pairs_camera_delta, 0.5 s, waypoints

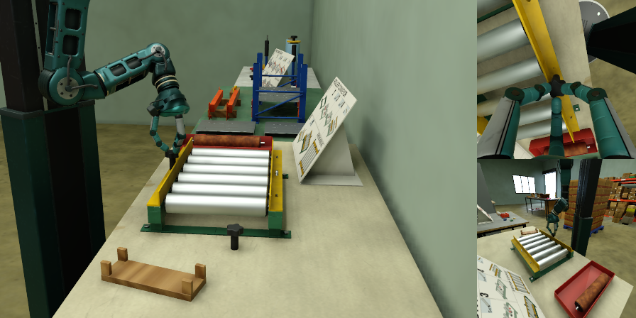R -182 -35 1350, -1 94 33, -60 -27 75, 20, tips 0 -19 153, 15 9 151, -16 9 152. Base. Camera 551, 1 -95 -32

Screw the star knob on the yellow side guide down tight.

position x=+0 y=-5 z=-2 rotation rx=-0.5 ry=-22.3 rz=-7.0 grip=+3 thumb thumb_x=+0 thumb_y=+0 thumb_z=+0 index index_x=+2 index_y=+1 index_z=+2 middle middle_x=-1 middle_y=+1 middle_z=+2 | base forward=+0 left=+0 turn_left=+0.0
